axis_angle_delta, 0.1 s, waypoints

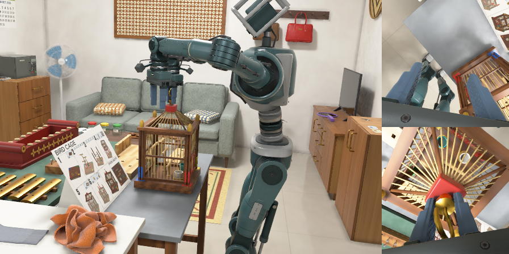R 423 3 388, 0 0 -100, -72 70 0, 25. L 399 330 432, 0 0 -100, 64 -76 0, 64. Base. Camera 51 1658 689, 16 -96 -24, -98 -18 5

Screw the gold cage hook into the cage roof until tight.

right position: 0.0 0.0 0.0; rotation: 0.00 0.00 -1.00 38.7; gripper: 2.0
left position: 0.0 0.0 0.0
base: 0.0 0.0 0.0
